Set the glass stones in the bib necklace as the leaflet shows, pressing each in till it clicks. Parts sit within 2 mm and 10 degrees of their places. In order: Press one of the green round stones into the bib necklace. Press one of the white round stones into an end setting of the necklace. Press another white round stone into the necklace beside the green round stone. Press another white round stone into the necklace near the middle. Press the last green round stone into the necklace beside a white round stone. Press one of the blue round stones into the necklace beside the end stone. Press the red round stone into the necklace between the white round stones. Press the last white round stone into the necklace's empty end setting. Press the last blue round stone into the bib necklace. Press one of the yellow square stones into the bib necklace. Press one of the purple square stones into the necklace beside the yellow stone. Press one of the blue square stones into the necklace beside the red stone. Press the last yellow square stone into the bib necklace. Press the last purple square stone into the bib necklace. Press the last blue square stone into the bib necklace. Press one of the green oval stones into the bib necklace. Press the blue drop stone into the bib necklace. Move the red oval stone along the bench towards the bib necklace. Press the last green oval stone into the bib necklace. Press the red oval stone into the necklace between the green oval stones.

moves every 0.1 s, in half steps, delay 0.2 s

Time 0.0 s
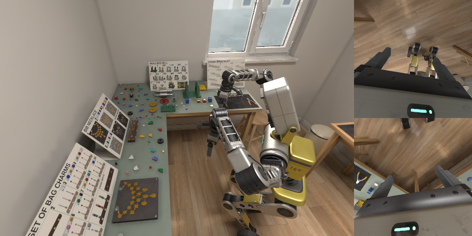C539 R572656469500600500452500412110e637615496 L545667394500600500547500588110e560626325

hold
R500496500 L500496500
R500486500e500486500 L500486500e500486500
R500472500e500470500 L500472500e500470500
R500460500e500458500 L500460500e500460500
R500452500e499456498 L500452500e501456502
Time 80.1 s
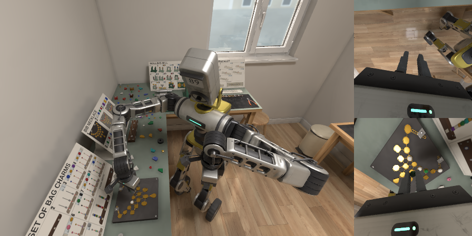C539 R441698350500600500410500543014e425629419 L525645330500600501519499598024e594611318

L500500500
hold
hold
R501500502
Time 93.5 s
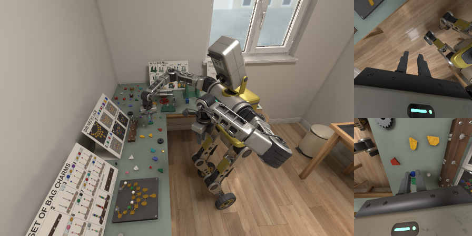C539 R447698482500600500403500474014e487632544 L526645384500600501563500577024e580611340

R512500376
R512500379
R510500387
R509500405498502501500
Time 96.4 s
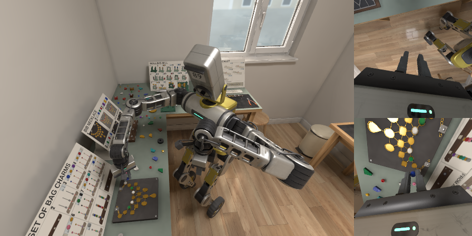C539 R432698368500600500418499443014e437634439 L520645345500600501533500595024e586611322

R496530501
R491548501500502500500
R491558501
R496552501
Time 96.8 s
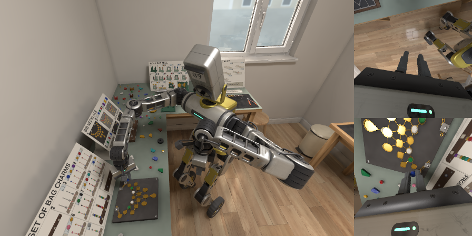C539 R431702368500600500418500443014e437635439 L520645345500600501533500595024e586611322

R500534500
R500514500500500500500
hold
R500500500
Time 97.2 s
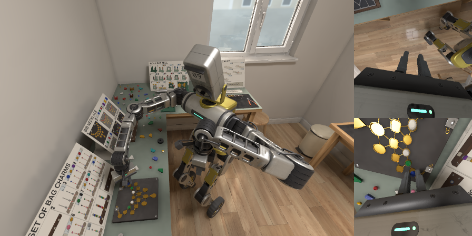C539 R430711368500600500418500443014e437640438 L520645345500600501533500595024e586611322

hold
hold
hold
R501500502
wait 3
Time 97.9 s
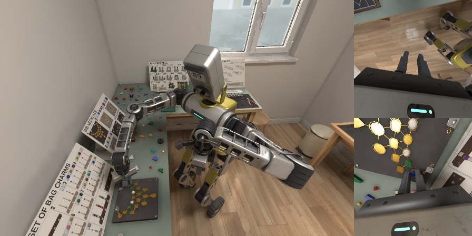C539 R430712368500600500418500443014e437641438 L520645345500600501533500595024e586611322

R501506502
R501512502
R500514500
R499512498
R500514500
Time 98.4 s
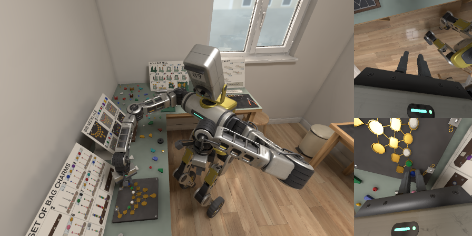C539 R430713369500600500418500443014e437641438 L520645345500600501533500595024e586611322

R500518500
R500524500
R500534500
R501536502
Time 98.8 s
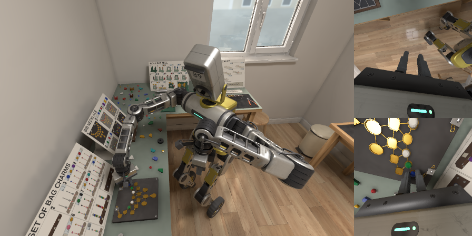C539 R430715368500600500418499443014e438643438 L520644345499600500533500595024e586611322

R500530503
R500518503
R500504503
R500502503
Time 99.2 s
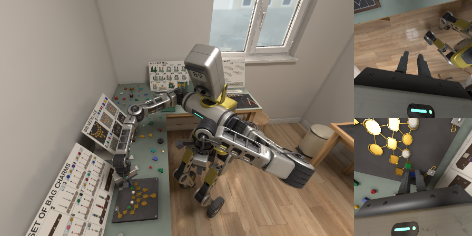C539 R430716368500600500418500443014e438643437 L521645345499600500533500595024e586611322

hold
hold
hold
R500500500500500500510
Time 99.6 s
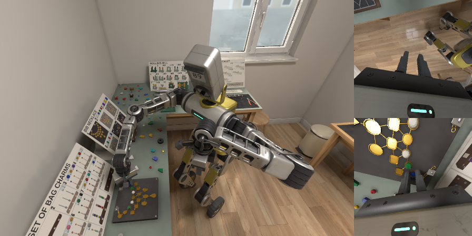C539 R430716368500600500418500443014e438643438 L520645345500600501533500595024e586611322

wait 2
R500500500
R500496500
R500476500
R501450504500504500500
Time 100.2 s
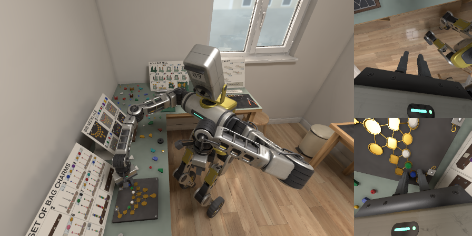C539 R430716368500600500418500443024e438643438 L520645345500600501533500595024e586611322

R502424523500510500500
R503416549502516499500
R507440581502520499500
R510474606500520500500
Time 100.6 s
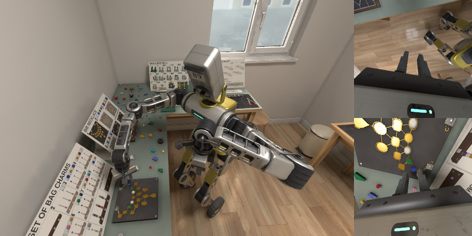C539 R431706370500600500416500446024e436638441 L520645345500600501533500595024e586611322

R510494621500520500500
R511498622502520499500e482488616
R511502622502520499500e493490618
R510502621502520499500
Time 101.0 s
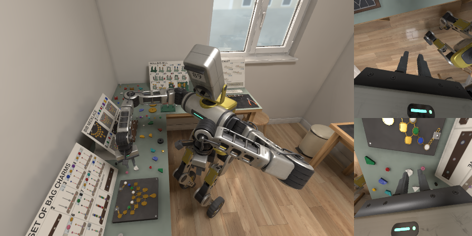C539 R432698391500600499409499459024e429632462 L520645345500600501533499595024e586611322

R511502622502520499500
R510500621502520499500
R511502622502520499500
R510502621502520499500
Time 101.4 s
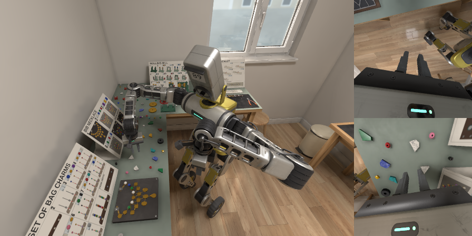C539 R435698416500600500404500472024e429631487 L520645345500600501533499595024e586612322

R510500613502518499500
R510500603502516499500
R507500581502514499500
R505502558503510500500
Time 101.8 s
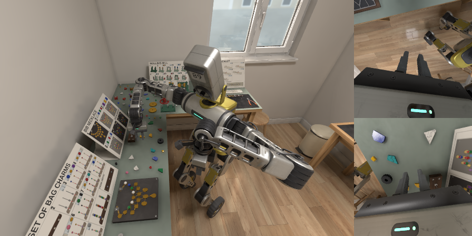C539 R437698441500600500401500487024e438635513 L520645345500600501533500595024e586612322

R501502529
R501500509
R500500500500500500500
hold
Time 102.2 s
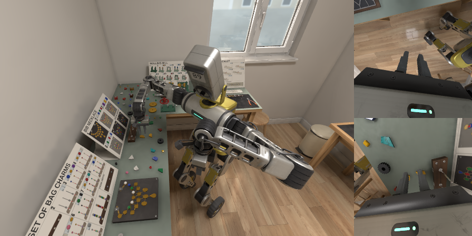C539 R438698454500600500400500494024e448638525 L520645345500600501533500595024e586612322

B499500498
B499500489
B500500472
L498500501 B500500456
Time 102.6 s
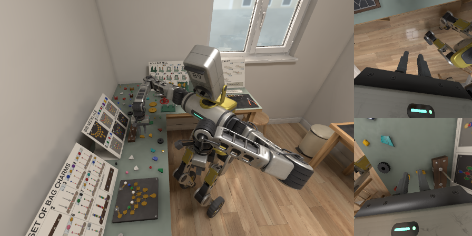C539 R438698455500600500400500494024e448638526 L520645345500600501533500594024e585612322

R500500503 B500500448
L498500501 B500500451
B500500465
R499500498 B500500484
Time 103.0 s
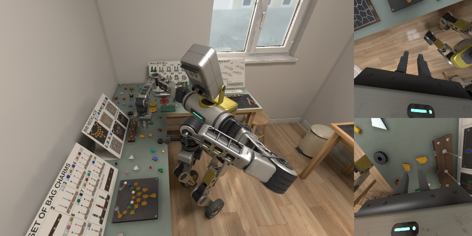C539 R441698469500600500400500507024e458638537 L508645350500600501545500589024e572612319

R499500496 L503500498
hold
hold
hold
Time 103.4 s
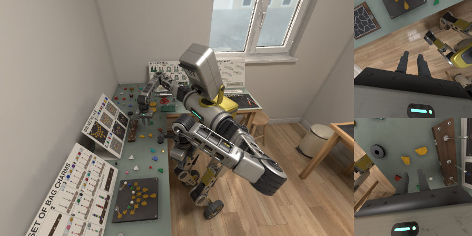C539 R442698474500600500401500511024e464638542 L504645351500600501549500587024e564612318

R487500524
R473500551
R460500585
R455502609
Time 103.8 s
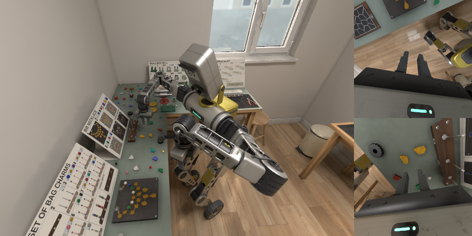C539 R440698477500600500401500511024e465638543 L504645351500600501549500587024e564612318

R460502622
R467500626e576518531
R481500629e575520525
R490506627e567516518
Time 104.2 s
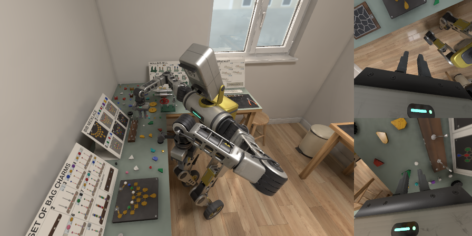C539 R432698500500600500401500512024e479640551 L504645351500600501549500587024e564612318

R497524613e559512514
R501542590
R502552550
R500550517
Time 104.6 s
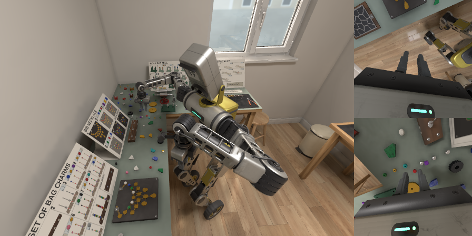C539 R430701525500600500401500512024e494644555 L504644351500600501549500587024e564612318

R498530501
R499510498
hold
hold
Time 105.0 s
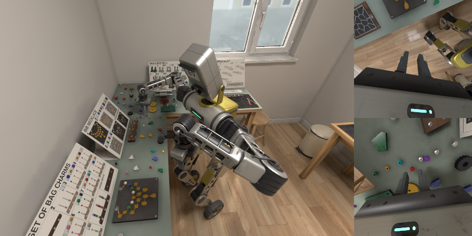C539 R430710529500600500401500511024e496644556 L504645351500600501549500587024e564612318

hold
hold
hold
R499500498
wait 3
R502510503498502501500
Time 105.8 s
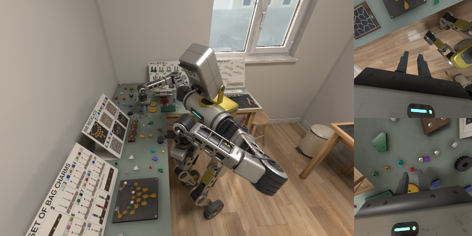C539 R430710529500600500401500511024e496644556 L504645351500600501549500587024e564612318

R503522505498506501500
R506536508500510500500
R506546508499510498500e500506500
R502540506
R500526503
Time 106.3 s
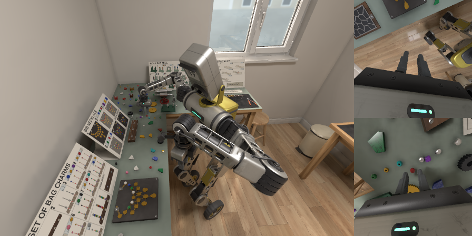C539 R430714530500600500401500515024e496644556 L504645351500600501549500587024e564612318

R500512500501500502500
hold
hold
hold
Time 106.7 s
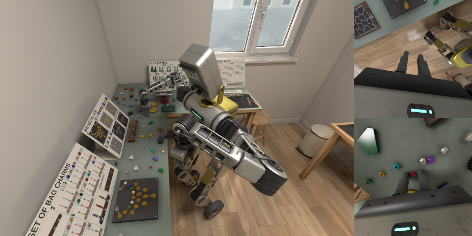C539 R431720530500600499402500518024e495644555 L504645351500600501549500587024e564612318

R500500500500500500476
hold
hold
hold
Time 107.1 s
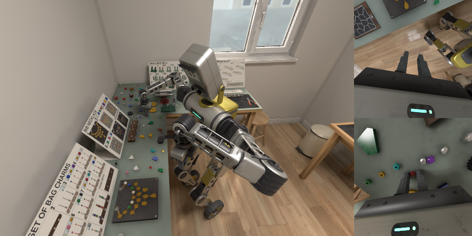C539 R431720530500600500402500518015e495644556 L504645351500600501549500587024e564612318

R500486500
R500460500
R500428490
R498400477e506500501
R497406448499498498500e486502498
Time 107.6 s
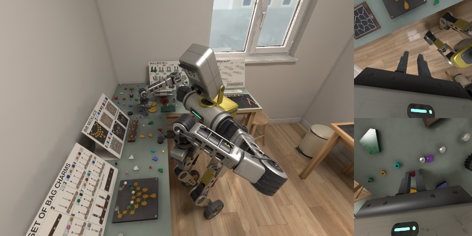C539 R431716530500600499402500518014e496644556 L504645351500600501549500587024e564612318

R497440409e457498491
R496474380e434488486
R494492371502498499500e418484478
R496500370e409484469
